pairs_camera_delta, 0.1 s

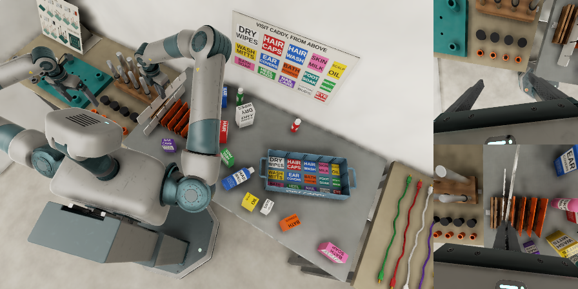R -265 -239 1147, 3 42 91, 80 53 -27, 3. L -628 -203 1101, 3 43 90, 97 20 -13, 128. Base. Camera 1890, -3 -43 -90

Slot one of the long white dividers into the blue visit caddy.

R: position x=+56 y=+16 z=-35 rotation rx=-0.4 ry=+2.3 rz=+4.5 grip=-3 | L: position x=+1 y=+0 z=+0 | base forward=+0 left=+0 turn_left=+0.0
